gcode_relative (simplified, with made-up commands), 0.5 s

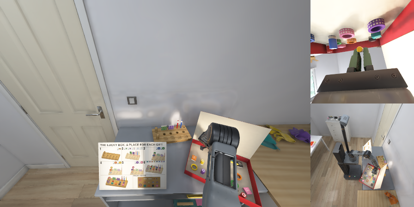R 462 -311 85, -32 -69 -65, 90 -43 1, 10. Base. Camera 30 167 808, 85 1 -53, 1 -100 0

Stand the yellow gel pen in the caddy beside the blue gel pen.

G91 G1 X39.2 Y50.4 Z39.2 A7.1 B-22.6 C-9.3 S7.4
